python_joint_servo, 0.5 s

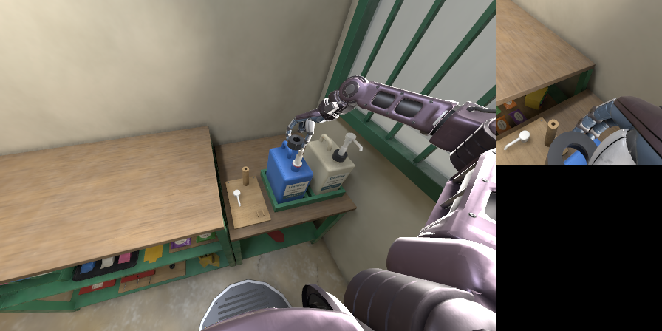R joints 110 69 -113 89 122 -57 -5, 498 -282 376, -25 30 -92, 90 41 -11, 45, tips 11 10 104, 20 67 105, 5 68 105, -9 35 47, -18 35 42. Torso joints 636. Base. Head -14 49. Camera 126 -23 735, 64 -16 -75, -25 -97 0
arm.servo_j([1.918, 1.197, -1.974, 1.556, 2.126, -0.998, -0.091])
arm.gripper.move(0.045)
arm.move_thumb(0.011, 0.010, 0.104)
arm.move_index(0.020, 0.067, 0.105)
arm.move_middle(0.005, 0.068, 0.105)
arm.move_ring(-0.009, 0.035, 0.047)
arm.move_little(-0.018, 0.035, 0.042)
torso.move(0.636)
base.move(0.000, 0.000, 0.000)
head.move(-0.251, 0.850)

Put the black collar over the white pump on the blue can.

arm.servo_j([1.818, 1.140, -1.902, 1.296, 2.286, -1.194, -0.489])
arm.gripper.move(0.029)
arm.move_thumb(0.014, 0.034, 0.099)
arm.move_index(0.019, 0.055, 0.104)
arm.move_middle(0.005, 0.056, 0.102)
arm.move_little(-0.018, 0.034, 0.043)
